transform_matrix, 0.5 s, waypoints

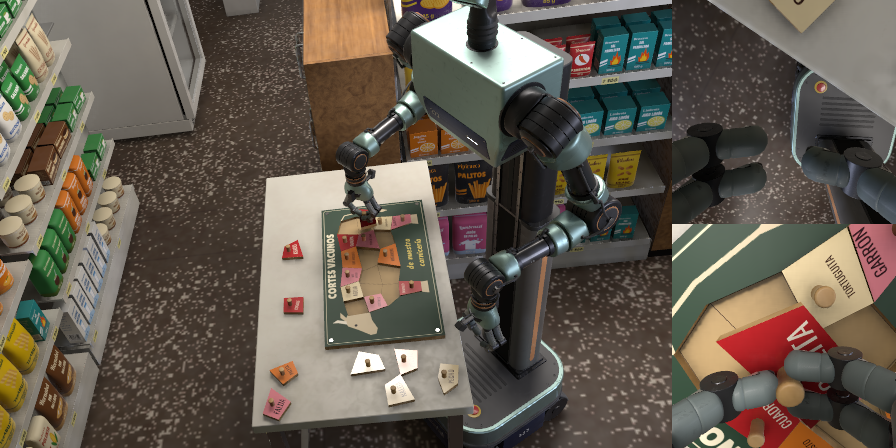R 234 -301 888, -3 4 -100, -43 90 5, 2, tips 0 -11 129, 12 8 131, -12 8 130. L 248 258 900, 0 0 -100, 0 -100 0, 18, tips 0 18 129, 12 -17 131, -12 -17 131. Base. Camera 952 1037 2375, -30 -65 -70, -84 52 -12
right matrix: -0.903 -0.428 -0.030 0.234 -0.429 0.903 0.039 -0.301 0.011 0.048 -0.999 0.888; gripper: 0.002; thumb: 0.000 -0.011 0.129; index: 0.012 0.008 0.131; middle: -0.012 0.008 0.130
left matrix: 1.000 -0.002 0.000 0.248 -0.002 -1.000 0.004 0.258 0.000 -0.004 -1.000 0.900; gripper: 0.018; thumb: 0.000 0.018 0.129; index: 0.012 -0.017 0.131; middle: -0.012 -0.017 0.131
base: 0.000 0.000 0.000

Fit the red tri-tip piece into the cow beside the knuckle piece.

right matrix: -0.857 -0.514 -0.039 0.217 -0.515 0.856 0.042 -0.237 0.012 0.056 -0.998 0.871; gripper: 0.000; thumb: 0.000 -0.009 0.128; index: 0.012 0.007 0.130; middle: -0.012 0.007 0.130
left matrix: 1.000 -0.002 0.000 0.248 -0.002 -1.000 0.005 0.258 0.000 -0.005 -1.000 0.899
